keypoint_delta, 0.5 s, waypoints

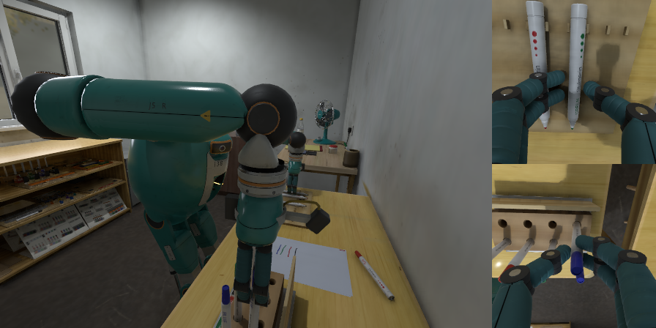R 18 254 251, -2 100 -3, -24 -3 -97, 5, tips 0 -11 146, 12 10 146, -12 11 146. L 218 400 932, -1 100 1, 33 -1 95, 20, tips 0 19 146, 12 -18 147, -12 -18 147. Base. Camera 428, 0 28 96, 100 -1 0

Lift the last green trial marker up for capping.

R500503500498501495500501504t500504499i500498500m500496498 L500504501498500496501500504t500498500i500502500m500502500
